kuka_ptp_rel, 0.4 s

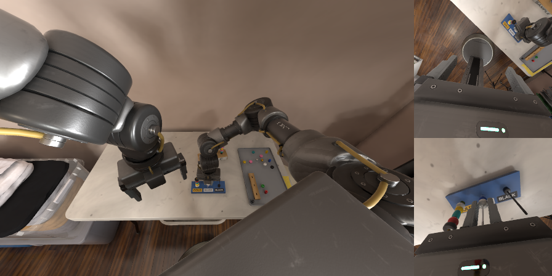R joints 73 28 -113 105 -63 -23 18, 414 -203 67, 0 0 -100, -55 -84 0, 22. L joints 144 -6 -114 126 -35 27 -136, 317 -10 430, 0 0 -100, 0 -100 0, 110. Torso joints 824. Base. Camera 120 -38 780, 60 -32 -73, -47 -88 0

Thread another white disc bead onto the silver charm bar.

R: PTP_REL {A1 0.05, A2 0.01, A3 0.00, A4 0.09, A5 -0.03, A6 -0.04, A7 0.04}
R: GRIP(33.8)
